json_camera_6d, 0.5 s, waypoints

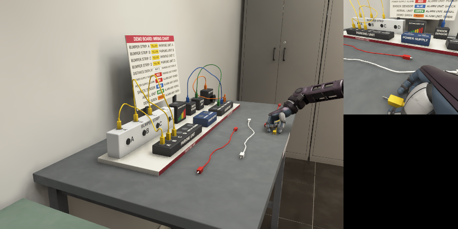R 433 68 1217, -23 91 -34, -91 -8 41, 16, tips 13 19 105, 13 59 105, 5 36 62, -9 33 55, -18 33 50. Base. Camera 396, -1 -97 -26
{"arm": {"position": [0.433, 0.068, 1.217], "rotation": [-0.348, -0.409, -0.843, -0.908, -0.077, 0.412], "gripper": 0.016, "thumb": [0.013, 0.019, 0.105], "index": [0.013, 0.059, 0.105], "middle": [0.005, 0.036, 0.062], "ring": [-0.009, 0.033, 0.055], "little": [-0.018, 0.033, 0.050]}, "base": [0.000, 0.000, 0.000]}

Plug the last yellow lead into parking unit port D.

{"arm": {"position": [0.432, 0.068, 1.217], "rotation": [-0.349, -0.408, -0.843, -0.908, -0.077, 0.413], "gripper": 0.004, "thumb": [0.013, 0.029, 0.105], "index": [0.013, 0.051, 0.106], "middle": [0.005, 0.036, 0.063], "ring": [-0.009, 0.034, 0.056], "little": [-0.018, 0.033, 0.050]}, "base": [0.000, 0.000, 0.000]}
